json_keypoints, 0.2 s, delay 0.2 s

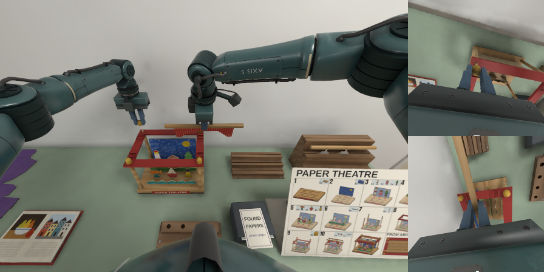R 535 0 306, 28 0 -96, -96 -1 -28, 11. L 636 267 244, 0 0 -100, 1 -100 0, 19. Base. Head 0 41. Camera 113 0 625, 75 0 -66, 0 -100 0
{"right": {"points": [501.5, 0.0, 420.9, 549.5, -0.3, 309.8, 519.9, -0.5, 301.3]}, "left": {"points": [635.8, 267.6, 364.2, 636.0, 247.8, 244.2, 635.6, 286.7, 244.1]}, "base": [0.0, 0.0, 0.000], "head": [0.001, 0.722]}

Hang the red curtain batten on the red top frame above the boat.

{"right": {"points": [501.8, 0.2, 420.8, 544.6, -0.2, 308.2, 525.4, -0.3, 302.7]}, "left": {"points": [633.5, 266.7, 357.8, 633.6, 256.5, 237.8, 633.4, 276.5, 237.8]}}
